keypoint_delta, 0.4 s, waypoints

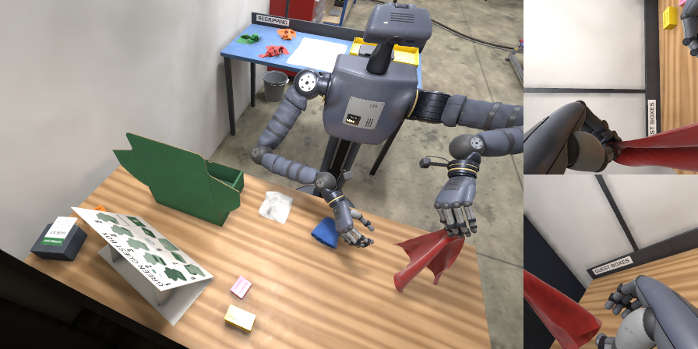R 367 759 394, 85 37 -38, -40 -4 -92, 35, tips 15 22 124, 21 72 125, 4 72 125, -13 72 122, -27 75 109. L 504 584 314, 26 66 -70, 85 18 49, 0, tips 15 -42 124, 23 -52 126, 4 -48 126, -13 -47 121, -28 -49 109. Base. Camera 962, 2 76 65, 100 -2 0

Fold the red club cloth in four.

R534504507499489476494493488t500500500i500500500l500500500 L499500484525499513529499508t502486495i498510496m500504498r500500500l500499500 B500500500
